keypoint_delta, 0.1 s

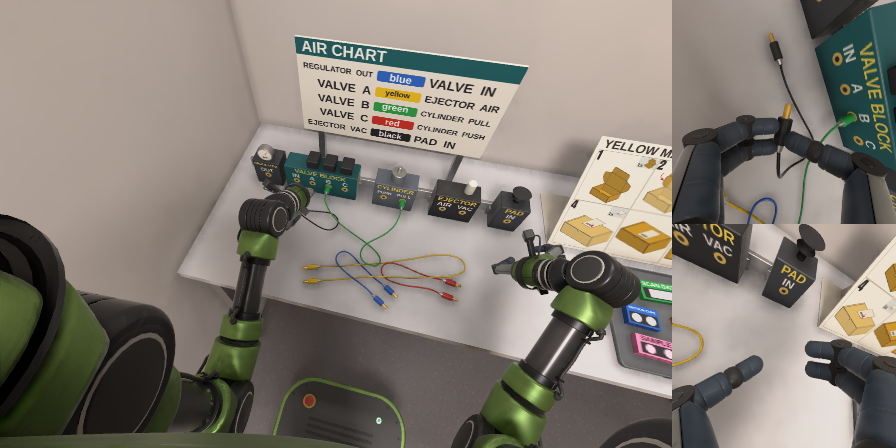R 443 669 337, 33 70 63, 89 -46 5, 40, tips 0 -29 129, 12 28 130, -12 28 130. L -103 699 489, -2 91 42, 64 -31 70, 5, tips 0 9 126, 12 -13 131, -12 -13 130. Base. Camera 781, 0 84 54, 100 0 0

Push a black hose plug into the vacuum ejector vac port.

R500500500504498500496502500t500500500i500500500m500500500 L545503460528491508531491520t500483488i500519488m500516490 B500500500
